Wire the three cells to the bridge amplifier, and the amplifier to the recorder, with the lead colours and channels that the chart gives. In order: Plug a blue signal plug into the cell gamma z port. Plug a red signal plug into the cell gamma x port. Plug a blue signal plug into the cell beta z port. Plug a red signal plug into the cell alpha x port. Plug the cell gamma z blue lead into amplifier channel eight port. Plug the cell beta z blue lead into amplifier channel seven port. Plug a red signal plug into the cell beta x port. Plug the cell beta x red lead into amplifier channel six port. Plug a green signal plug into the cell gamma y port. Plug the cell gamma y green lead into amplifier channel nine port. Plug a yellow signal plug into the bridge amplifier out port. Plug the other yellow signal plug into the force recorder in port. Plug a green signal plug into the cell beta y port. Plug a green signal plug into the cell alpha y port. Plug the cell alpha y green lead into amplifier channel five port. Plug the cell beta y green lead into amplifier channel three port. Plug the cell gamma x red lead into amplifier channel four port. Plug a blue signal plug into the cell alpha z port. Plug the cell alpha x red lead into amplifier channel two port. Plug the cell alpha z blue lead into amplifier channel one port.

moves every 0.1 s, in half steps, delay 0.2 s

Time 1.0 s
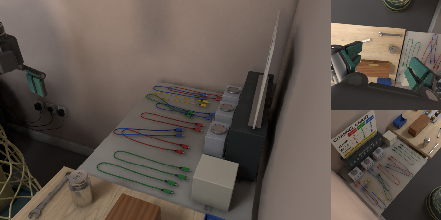C533 R419574375501600500555500583112e302483364

B500500567
B500500572
B500500576
B500500579
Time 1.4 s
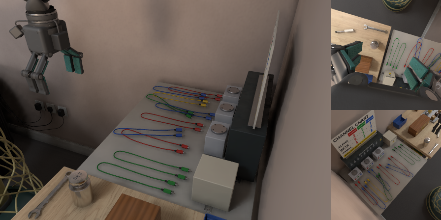C533 R436574409501600500536500593112e326483375

B500500581
B500500583
B500500585
B500500584
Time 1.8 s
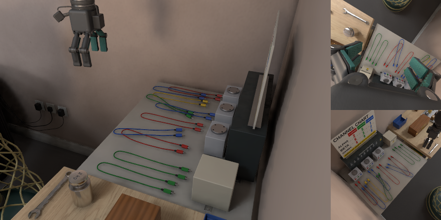C533 R446574451501600500513500599112e348483391

B500500584
B500500581
B500500579
B500500575
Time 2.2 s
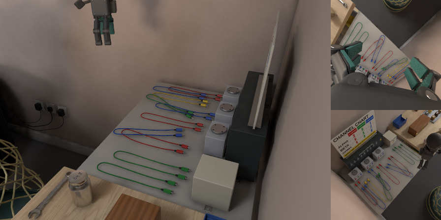C533 R446574489500600500491500600112e361483407

B500500571
B500500566
B500500560
B500500554
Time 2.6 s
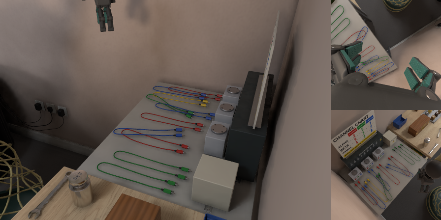C533 R438574527501600500469500595112e373483429

B500500547
B500500540
R500498497 B500500533
B500500524
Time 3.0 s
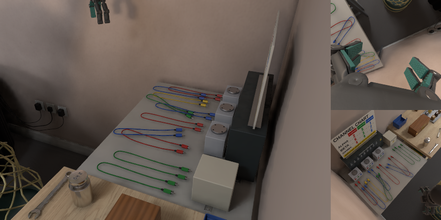C533 R427574552501600500455500589112e379483446

R500500497 B500500515
R502500496 B500500507
B505500499
B514500491
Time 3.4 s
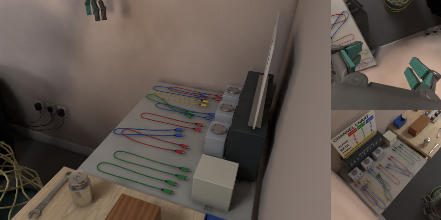C533 R422574562501600500449500586112e380483454

B526500483
B537499477
B546499471
B554498467
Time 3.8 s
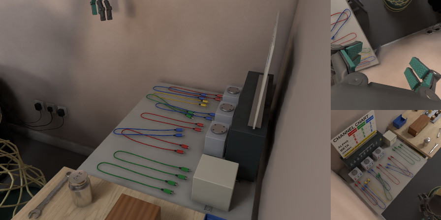C533 R431574561501600500452500588112e385483454

R502500499 B559498464
B563498463
B563498463
B560498463
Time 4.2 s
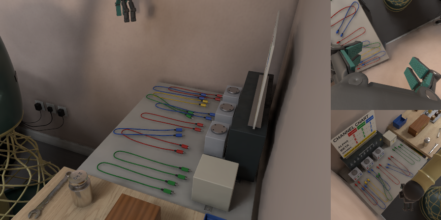C533 R465574554501600500463500593112e408483453

B556498466
B549499471
B539499477
B528499483
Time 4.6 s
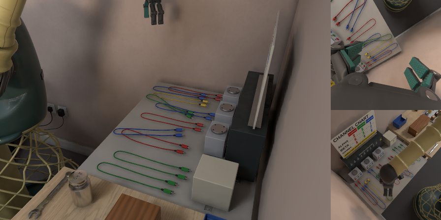C533 R491574546500600500471500596112e423483451

R493496501 B516500491
hold
hold
hold
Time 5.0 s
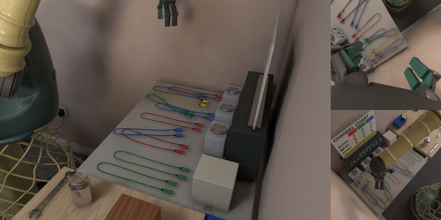C533 R503574542500600500475500597112e433483450

hold
hold
hold
hold
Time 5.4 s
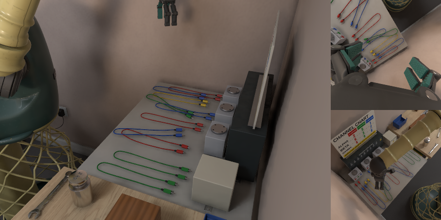C533 R503574542501600500475500597112e433483450

R505510488500502500495
R512522471500504500483
R521536453500506500500
R526546438500508500480
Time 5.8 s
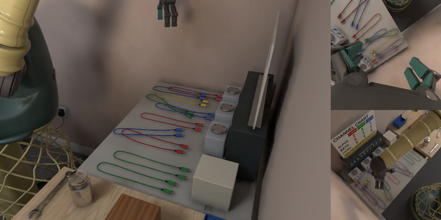C533 R503576540501600500476500597108e433483449

R528554428500510500500e517512459
R530558424500510500482e519514457
R531560426500510500500e517514462
R531562426500512500481e518516466
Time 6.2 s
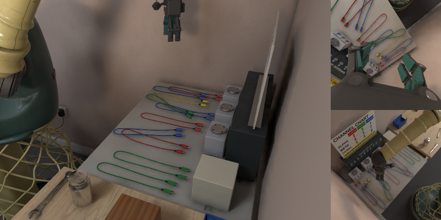C533 R509586526500600500482500598077e435484443

R528564428500512500500e518516469
R528566428499512498486e519518470
R530568430499510498500
R529568433500508500493
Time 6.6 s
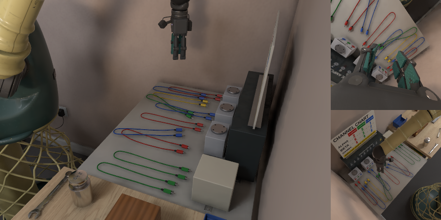C533 R515600510500600501491499600047e439488435

R528570434500508500500
R525572437499508498494
R525576437499508498500e530528480
R525574439499508498494e533532477
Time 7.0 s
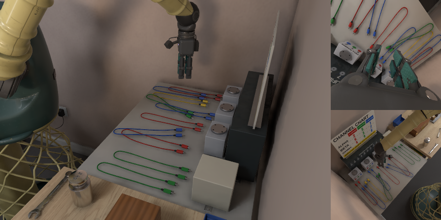C533 R521615495500600501497499600031e445493429

R523574444500508500500
R521568451500506500500
R514552464
R509532477499502498500
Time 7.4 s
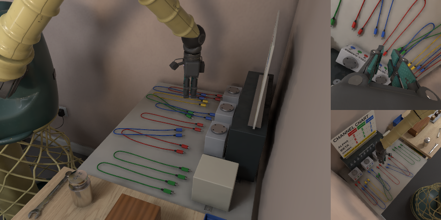C533 R527633481500600500503500600022e453501423

R504514489
R500504497500502500497
hold
hold
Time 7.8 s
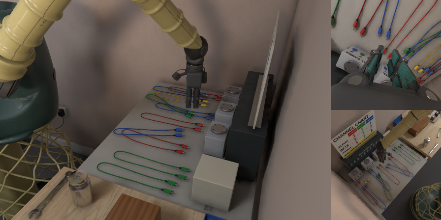C533 R528638478500600500505500600020e455503423

hold
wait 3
R500498503
hold
hold
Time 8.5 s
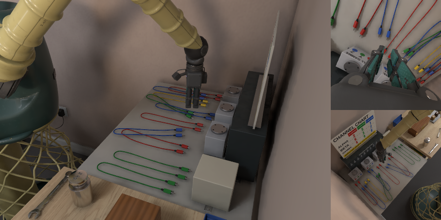C533 R528638478500600500505500600019e455503423

hold
R492510499
R480524498
R466542500
R454554502499498498500e506504513
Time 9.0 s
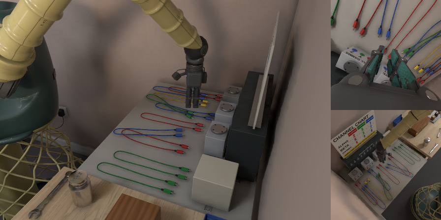C533 R528638478500600500505500600019e455503423

R445564500
R443570498
R456574498
R470576499
